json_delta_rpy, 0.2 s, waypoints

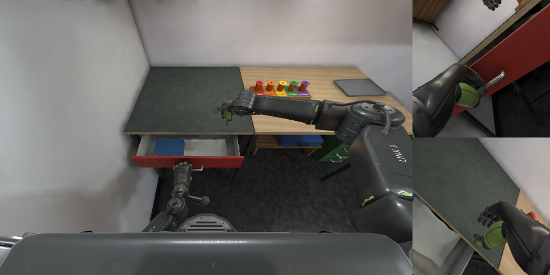R 572 -96 894, 0 0 -100, 97 24 0, 29, tips 15 25 124, 21 69 125, 4 69 125, -13 70 122, -28 72 109. L 383 88 731, 54 0 -84, -84 1 -54, 0, tips 16 -41 122, 22 -54 124, 4 -54 123, -12 -57 121, -27 -58 109. Base. Head 0 54. Camera 96 0 1416, 58 0 -81, 0 -100 0

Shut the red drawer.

{"right": {"position": {"x": -0.9, "y": -0.8, "z": 0.6}, "rotation": {"roll": 0.0, "pitch": -0.1, "yaw": 0.0}, "thumb": {"thumb_x": -0.2, "thumb_y": -0.1, "thumb_z": 0.0}, "index": {"index_x": -0.1, "index_y": -0.8, "index_z": 0.0}, "middle": {"middle_x": 0.1, "middle_y": -0.6, "middle_z": 0.0}, "little": {"little_x": 0.0, "little_y": -0.4, "little_z": 0.0}}, "left": {"position": {"x": 1.3, "y": -1.0, "z": 4.2}, "rotation": {"roll": -0.3, "pitch": -0.3, "yaw": 0.1}, "thumb": {"thumb_x": 3.1, "thumb_y": -25.3, "thumb_z": -12.9}, "index": {"index_x": -1.0, "index_y": 10.8, "index_z": -4.6}, "middle": {"middle_x": 0.3, "middle_y": 2.9, "middle_z": -1.7}, "ring": {"ring_x": 0.2, "ring_y": 2.6, "ring_z": -0.9}, "little": {"little_x": 0.1, "little_y": 2.1, "little_z": -0.5}}, "base": {"forward": 8.7, "left": -0.2, "turn_left": 0.1}}
